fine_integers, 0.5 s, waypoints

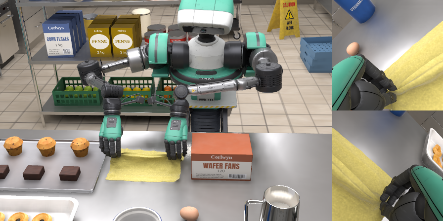R 534 -315 50, -1 -1 -100, 100 8 -1, 0, tips 16 42 122, 21 56 124, 4 57 124, -13 54 122, -28 56 110. L 546 -119 52, -1 0 -100, -99 12 1, 0, tips 15 -40 125, 22 -53 126, 4 -51 125, -12 -47 122, -28 -49 110. Camera 1702 -12 872, -87 -9 -48, -8 100 -4
53432,-31542,5031,21289,23093,-251,0,1586,4170,12152,2076,5577,12406,424,5671,12370,-1269,5400,12160,-2798,5617,10953,54638,-11933,5165,20742,-23462,-80,0,1488,-3965,12528,2196,-5256,12633,422,-5116,12547,-1248,-4743,12206,-2790,-4912,10966

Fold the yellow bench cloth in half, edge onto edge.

53411,-31546,3174,21279,23079,-61,56,1610,4400,12073,2065,5377,12341,423,5647,12365,-1270,5391,12161,-2793,5610,10954,54731,-11941,3958,20736,-23465,-80,0,1595,-5458,12030,2062,-4331,12304,450,-4792,12376,-1246,-4814,12201,-2776,-4992,10963
